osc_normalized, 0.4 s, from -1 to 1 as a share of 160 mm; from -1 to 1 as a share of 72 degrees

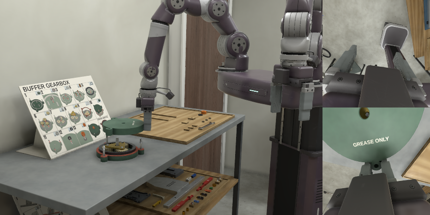R 402 -259 104, 1 -2 -100, -43 -90 1, 26. L 249 341 273, 0 0 -100, 0 -100 0, 94. Base. Camera 973 1089 483, -41 -89 -20, -91 42 1

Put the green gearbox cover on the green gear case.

[0.152, 0.094, -0.018, -0.001, -0.001, 0.050, 0.67, -0.002, 0.000, 0.000, 0.000, 0.000, 0.000, -1.00, 0.000, 0.000, 0.000]
